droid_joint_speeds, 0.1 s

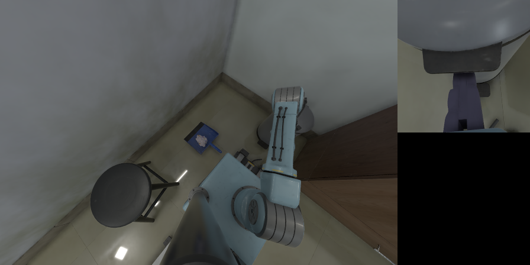R joints -27 83 -30 114 16 -79 -122, 599 20 336, 79 9 -60, 12 -99 1, 0. Torso joints 200. Camera -18 222 1161, 27 24 -93, 67 -74 0

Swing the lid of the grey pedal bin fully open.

[-0.03, -0.37, -0.14, 0.27, -0.25, -0.01, 0.06, 1.00, 0.000]
